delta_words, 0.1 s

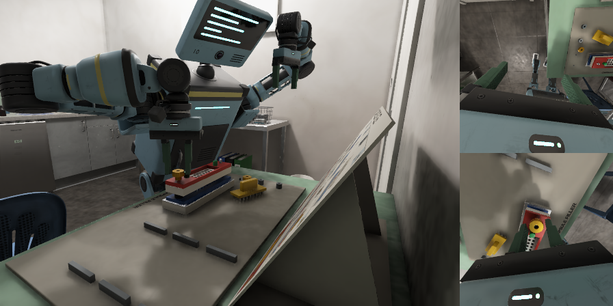R -120 170 557, 0 100 0, -100 0 0, 36. L 204 -40 940, 0 100 0, -71 0 -70, 110. Base. Camera 282, 0 23 97, 100 -2 0

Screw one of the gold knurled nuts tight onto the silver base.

R right 0 ccw 30 close 1 L right 0
